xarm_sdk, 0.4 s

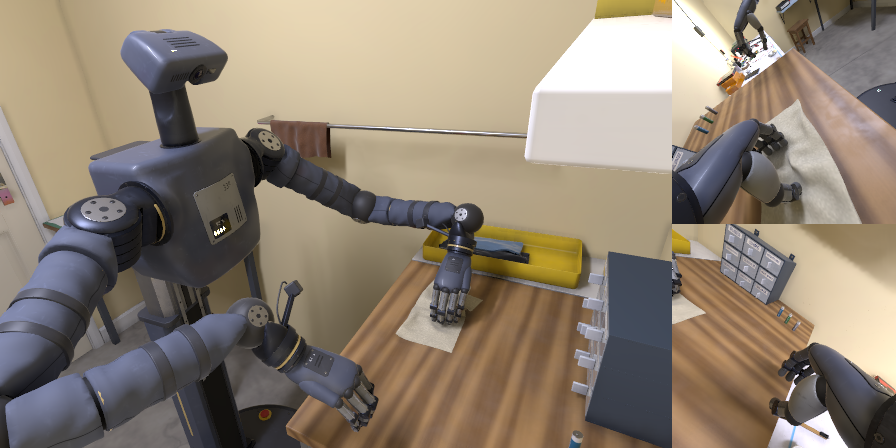R 462 -178 216, 13 17 -98, 99 4 13, 34, tips 15 23 124, 21 71 125, 4 71 125, -12 72 121, -28 74 109. L 542 193 150, -7 -1 -100, 5 100 -1, 58, tips 15 -11 124, 21 -83 125, 4 -84 125, -13 -84 121, -27 -86 109. Base. Camera 670 -590 768, -40 81 -44, 91 41 -8
right.set_servo_cartesian([462.2, -178.5, 215.8, 172.2, -9.1, 93.6])
right.set_gripper_position(298)
right.move_thumb(15.3, 22.7, 124.3)
right.move_index(21.4, 71.1, 125.3)
right.move_middle(3.9, 71.5, 125.4)
right.move_ring(-12.3, 71.9, 121.5)
right.move_little(-27.6, 73.7, 109.4)
left.set_servo_cartesian([541.9, 193.2, 150.5, -179.2, -3.9, 176.9])
left.set_gripper_position(511)
left.move_thumb(15.1, -11.0, 124.2)
left.move_index(21.4, -83.0, 125.3)
left.move_middle(3.8, -84.4, 125.3)
left.move_ring(-12.7, -83.5, 121.4)
left.move_little(-27.2, -85.9, 109.4)
base.move(0.0, 0.0, 0.0)

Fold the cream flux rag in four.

right.set_servo_cartesian([462.6, -178.4, 215.6, 172.2, -9.1, 93.6])
right.set_gripper_position(299)
right.move_thumb(15.0, 22.7, 124.3)
right.move_index(21.3, 70.9, 125.3)
right.move_middle(4.0, 71.1, 125.3)
right.move_ring(-12.2, 71.5, 121.4)
right.move_little(-27.8, 73.6, 109.4)
left.set_servo_cartesian([540.7, 196.6, 148.5, -179.6, -3.9, 178.8])
left.set_gripper_position(592)
left.move_thumb(15.0, -5.5, 124.3)
left.move_index(21.4, -87.1, 125.4)
left.move_middle(3.9, -89.9, 126.0)
left.move_ring(-12.7, -87.6, 121.4)
left.move_little(-27.2, -88.3, 109.4)
